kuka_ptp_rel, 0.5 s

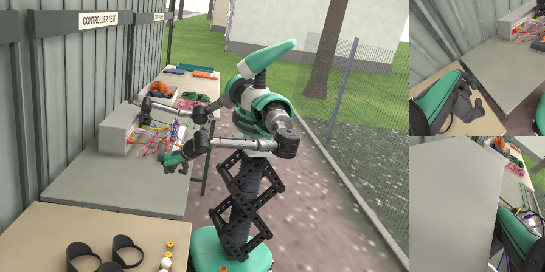R joints 41 22 -4 64 -13 -99 99, 555 -468 882, 18 4 -98, -31 -95 -10, 1, tips 15 36 104, 18 59 107, 6 45 62, -11 43 56, -23 42 51. L joints 78 80 -74 82 120 -66 -29, 484 406 1042, -15 -25 -96, -86 51 0, 12, tips 17 -28 106, 17 -66 108, 7 -44 74, -9 -40 66, -21 -39 60. Torso joints 313. Base. Camera 718 1503 1646, -27 -89 -36, -96 24 13

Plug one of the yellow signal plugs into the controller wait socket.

R: PTP_REL {A1 -3.60, A2 0.81, A3 1.17, A4 5.53, A5 0.55, A6 -1.92, A7 -0.44}
R: GRIP(4.9)
R: SET_thumb({thumb_x -4.5, thumb_y -21.8, thumb_z 11.5})
R: SET_index({index_x -4.9, index_y 21.4, index_z 12.7})
L: PTP_REL {A1 -0.03, A2 0.75, A3 0.06, A4 0.91, A5 0.16, A6 0.20, A7 0.10}
SET_base({forward 1.0, left -0.2, turn_left 0.16})
